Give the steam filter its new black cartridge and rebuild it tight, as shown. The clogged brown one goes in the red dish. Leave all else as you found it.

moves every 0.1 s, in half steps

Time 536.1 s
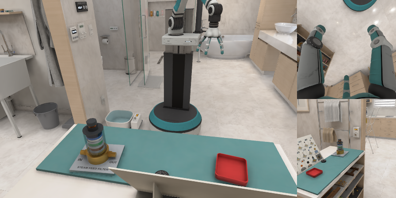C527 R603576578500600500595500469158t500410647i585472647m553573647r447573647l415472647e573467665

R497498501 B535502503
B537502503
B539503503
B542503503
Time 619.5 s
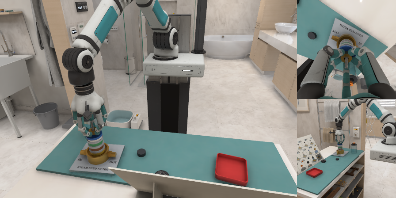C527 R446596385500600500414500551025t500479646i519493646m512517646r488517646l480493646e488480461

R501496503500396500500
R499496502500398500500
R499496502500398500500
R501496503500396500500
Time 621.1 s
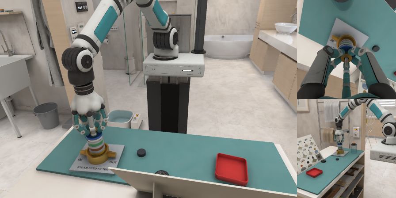C527 R446596385500600500588500453025t500479646i520493646m512517646r488517646l480493646e488480461

R499496502498398499500
R499496502498398499500
R499496502499396502500
R499496502499396502500i482507489m490482489
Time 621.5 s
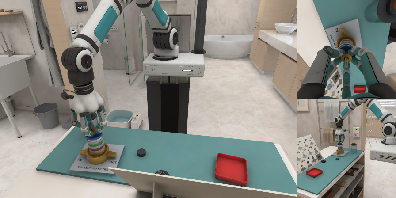C527 R446596385500600500595500530025t500479645i519493646m512517646r488517646l480493646e488480461

R499496502500424500500
R499496502500468500500
hold
hold
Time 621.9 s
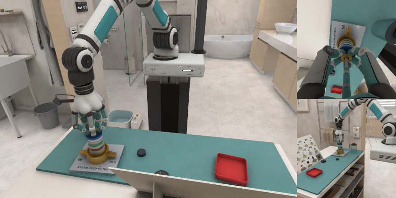C527 R446596385500600500580500561025t500479645i520493646m512517646r488517646l480493646e488480461

Rt500509496i487506493m492487493r508489493l513505493
Rt500503499i496502498m498496498r502497498l504502498
R499496502500502500500t500499500i501500500m500500499r499500500l499500500
Rm500500499
R501498503500502500500t500499500m500500499r500500499
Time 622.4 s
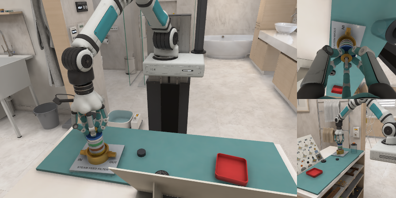C527 R446596385500600500580500560029t500477646i521493646m513519646r487519646l478493646e488480461

R501498503498510499500i500500499l500499500
R499498502498546499500t500497500i503499500m502502500r498502500l497499500
R499498502500584500500t500494500i506498500m504505500r496505500l495498500
R501498503500600500500r496505500
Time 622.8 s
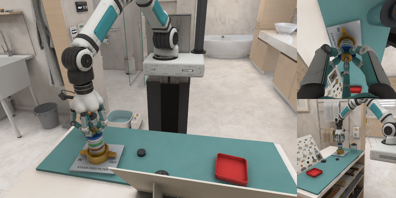C527 R445596385500600500598500519037t500473646i525492646m516521646r484521646l475492646e488480462

R501498503500602500500
R499498502500602500500r499501500
R499500502500604500500
R501500503500604500500
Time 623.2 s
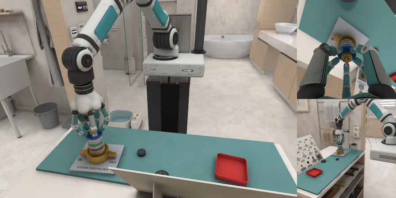C527 R445596385500600500582500443042t500471646i528491646m517523646r483524646l473491646e488480462

R501498503500602500500
R501498503500602500500
R499498502500604500500
R499498502500604500500
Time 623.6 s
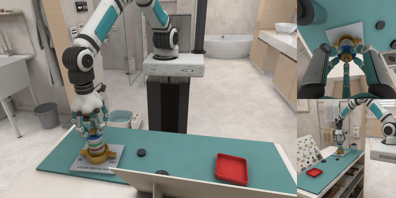C527 R445596385500600500517500401042t500471646i528491646m517523646r483524646l473491646e488480461

R499498502500602500500
R501498503500602500500
R501498503498602499500
R499498502498602499500
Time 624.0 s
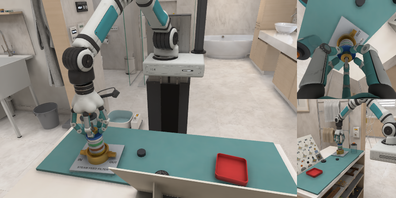C527 R446596385500600500442500419042t500471646i528491646m517523646r483524646l473491646e488480462

R499498502500604500500
R499498502500604500500
R501498503500602500500
R501498503500602500500
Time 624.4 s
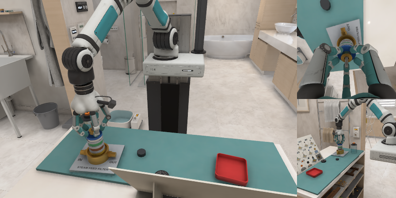C527 R446596385500600500401500485042t500471646i528491646m517523646r483524646l473491646e488480461

R499498502500602500500
R499498502500604500500
R499498502500604500500
R501498503500602500500
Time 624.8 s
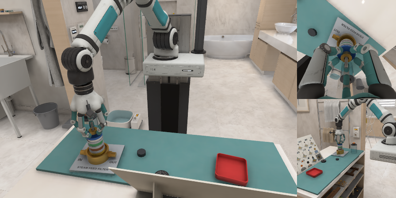C527 R445596385500600501420500560042t500471646i528491646m517523646r483524646l473491646e488480461

R501498503499602502500
R501498503499600502500
R499498502500568500500
R499498502500526500500
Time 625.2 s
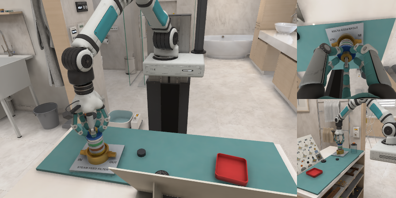C527 R446596385500600501466499594042t500471646i528491646m517523646r483524646l473491646e488480461

hold
hold
hold
R499498502498498499500t500503500i496502500m498497500r502498500l503501500
Rt500507500i493503500m496494500r504495500l507502500
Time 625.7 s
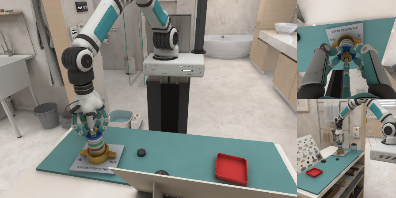C527 R445596385500600500467500595039t500473646i526491647m516522646r484523646l474491646e488480461

R501498503500498500500t500509500m494492500r506492500l509503500
R501498503500496500500t500504500i495501500m497497500r502497500l504502500
R499498502500490500500t500499500i496501500m497497500r502497500l504502500
R499498502500456500500t500503499i495501498m497496498r502497498l505502498
